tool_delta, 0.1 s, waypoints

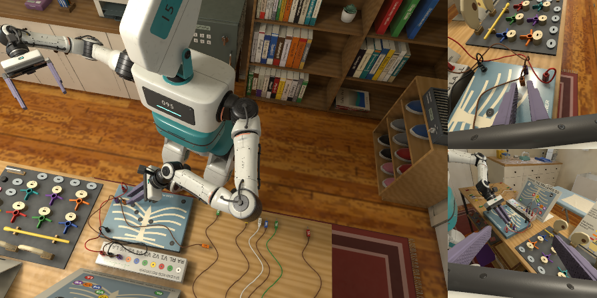R -630 793 711, 50 44 -75, -83 0 -56, 128. L -344 1073 444, -72 69 -12, -17 0 99, 20. Base. Camera 1145, 2 84 53, 100 -2 0

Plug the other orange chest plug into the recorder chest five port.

R500500500 L502500485500500500500 B500500500
